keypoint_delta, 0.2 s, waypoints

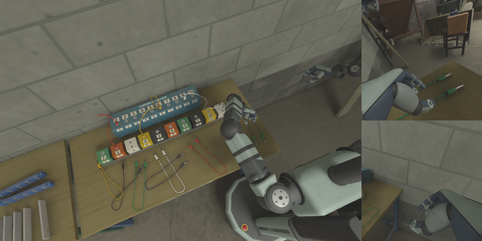R 623 841 666, -56 82 -14, -24 1 97, 15, tips 13 20 104, 12 59 106, 6 36 62, -8 34 55. L 347 1032 509, 13 84 -52, -94 -6 -33, 15, tips 13 -20 104, 13 -59 105, 5 -37 62, -8 -34 56. Base. Camera 1915, -6 89 46, 100 6 0

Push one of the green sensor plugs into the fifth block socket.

R499499500503502496501502505t500499500i500500500m500500500r500500500 L510532502504485480514482479t500500500i500499500m500500500r500500500 B500500500
